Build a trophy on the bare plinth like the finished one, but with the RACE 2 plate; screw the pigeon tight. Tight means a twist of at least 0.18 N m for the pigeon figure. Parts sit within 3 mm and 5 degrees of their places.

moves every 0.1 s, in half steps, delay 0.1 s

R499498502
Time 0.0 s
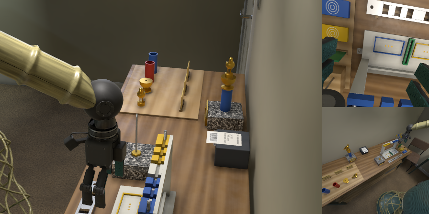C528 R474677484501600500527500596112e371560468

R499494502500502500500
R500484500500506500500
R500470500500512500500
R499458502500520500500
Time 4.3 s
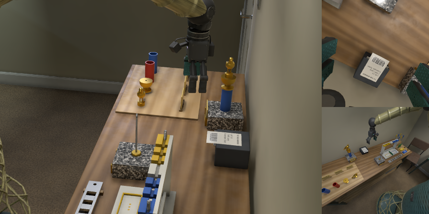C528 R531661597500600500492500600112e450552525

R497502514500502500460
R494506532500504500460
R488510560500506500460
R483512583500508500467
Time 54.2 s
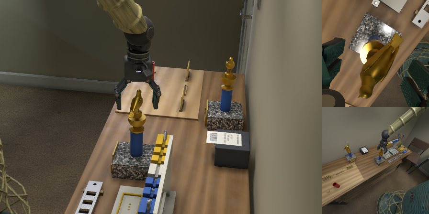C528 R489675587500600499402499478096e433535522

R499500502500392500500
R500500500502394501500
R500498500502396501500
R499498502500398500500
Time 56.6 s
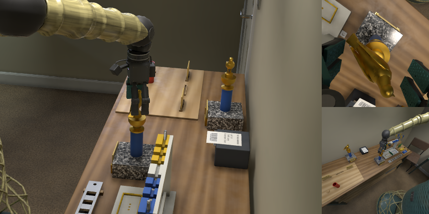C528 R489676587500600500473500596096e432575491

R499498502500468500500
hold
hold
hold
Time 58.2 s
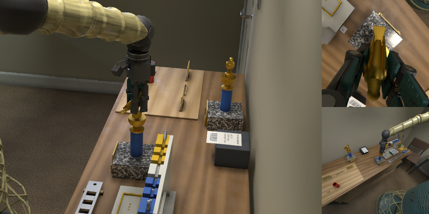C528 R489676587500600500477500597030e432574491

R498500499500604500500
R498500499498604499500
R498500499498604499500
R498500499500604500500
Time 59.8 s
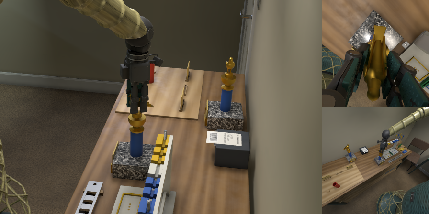C528 R489676587500600501521501402030e432554503

R498500499498602499500
R498500499497606501500
R498500499497608501500
R500500500497608501500
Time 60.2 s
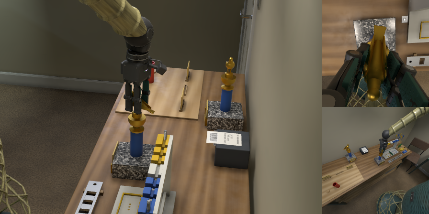C528 R489676587500600501444501417030e432545510

R500500500497606501500
R498500499497608501500
R499500497497610501500
R499500497497596501500e504444585
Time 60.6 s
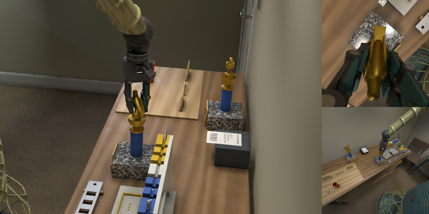C528 R489676587501600501401501484030e432534522

R499500497499574502500e504454579
R498500499499544502540
R499500497499512502540
R499500497499470502540
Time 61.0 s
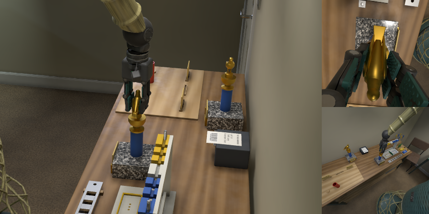C528 R489676587501600500405500530038e433524537

R500500500499428502540
R501500503500404500525
R501500503500396500500
R499500502500396500500
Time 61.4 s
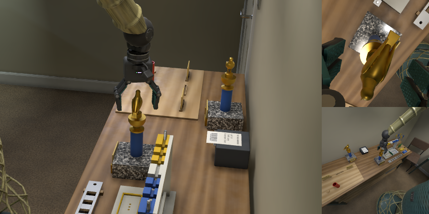C528 R489676587500600500403500475096e433530527

R497500501502398501500
R497500501502398501500
R500500500500396500500
R500500500500396500500
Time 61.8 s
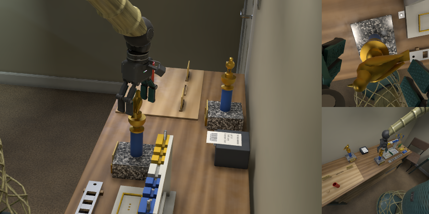C528 R489676587500600500450500413096e433542514

R499500502500398500500
R499500502500396500500
R499500502502396501500
R499498502502396501500
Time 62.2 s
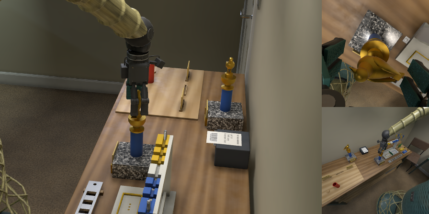C528 R489676587500600500527500404096e433551505

R499498502500396500500
R499500502500398500500
R499500502500398500500
R499500502500396500500
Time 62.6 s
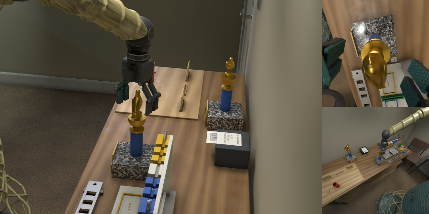C528 R489676587500600500587500451096e432558500

R500500500500396500500
R500500500502398501500
R499498502502398501500
R497500501500398500500
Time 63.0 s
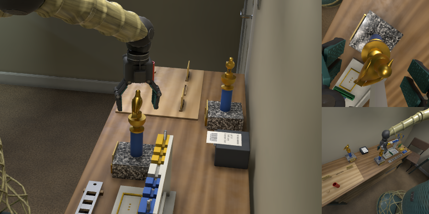C528 R489676587500600501596500528096e432564496

R499500502500396500500
R499498502500396500500
R499500502500396500500
R499500502500396500500
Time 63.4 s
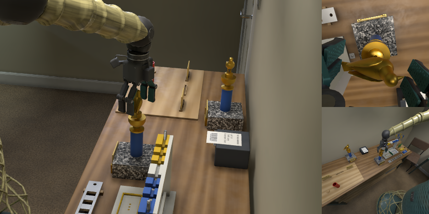C528 R489676587500600500547500588096e432569494

R500500500500396500500
R499498502500398500500
R497498501500398500500
R500500500500410500500
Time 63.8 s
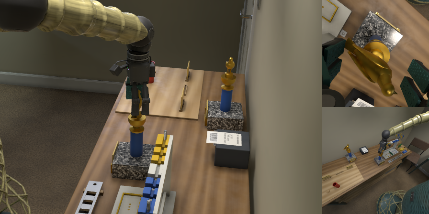C528 R489676587500600500471500596096e432572492

R500500500500430500500
R499500502500456500500
R499498502500480500500
R499498502
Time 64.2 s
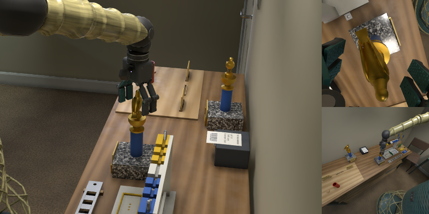C528 R489676587500600500431500573096e432574491

hold
hold
R499500502500502500460
R499500502500502500460
R497498501500500500460
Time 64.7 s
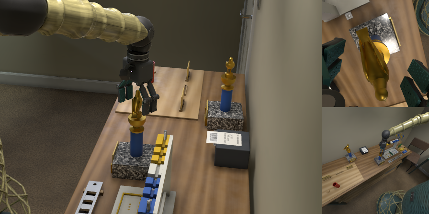C528 R489676587500600500431500572094e432574491

R498498499500500500460
R500500500500500500465
hold
hold
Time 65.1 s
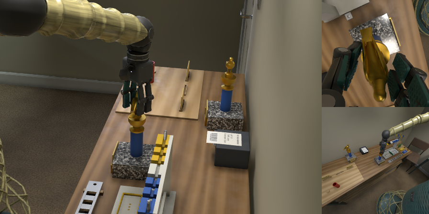C528 R489676587500600500431500572043e432574491

hold
R498498499500524500500
R500500500500564500500
R500500500500594500500
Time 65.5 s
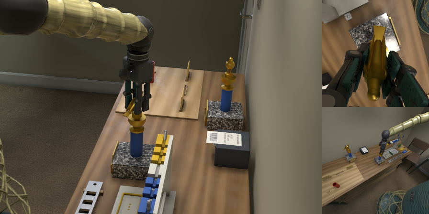C528 R489676587500600500436500577030e432573492

R498500499500602500500
R498500499500602500500
R498500499500602500500
R498500499498602499500
